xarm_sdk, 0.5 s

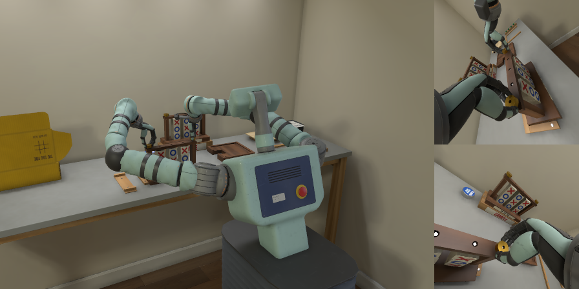R 607 65 972, 1 0 -100, 90 -44 1, 20, tips 12 23 104, 18 55 105, 3 55 105. L 601 277 972, 0 -1 -100, -39 92 -1, 19, tips 13 -23 104, 18 -56 105, 3 -54 104. Base. Camera -873 755 1526, 82 -46 -34, -48 -88 2
right.set_servo_cartesian([607.3, 65.0, 972.5, 179.5, 0.0, 63.8])
right.set_gripper_position(210)
right.move_thumb(12.1, 22.6, 104.2)
right.move_index(17.6, 54.8, 104.8)
right.move_middle(3.0, 55.4, 104.9)
left.set_servo_cartesian([601.0, 276.6, 971.6, -179.5, -0.1, -157.2])
left.set_gripper_position(203)
left.move_thumb(12.9, -23.4, 104.3)
left.move_index(17.9, -56.2, 104.9)
left.move_middle(3.4, -54.3, 104.2)
base.move(0.0, 0.0, 0.0)

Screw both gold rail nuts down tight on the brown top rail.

right.set_servo_cartesian([604.9, 64.5, 972.4, 179.9, -0.3, 93.5])
right.set_gripper_position(287)
right.move_thumb(12.5, 18.6, 104.6)
right.move_index(17.8, 59.2, 105.0)
right.move_middle(3.0, 58.4, 105.0)
left.set_servo_cartesian([600.0, 275.9, 971.7, -180.1, -0.1, -127.4])
left.set_gripper_position(273)
left.move_thumb(12.7, -20.7, 104.8)
left.move_index(18.0, -59.5, 105.1)
left.move_middle(3.4, -57.3, 104.3)
base.move(0.1, 0.1, 0.0)
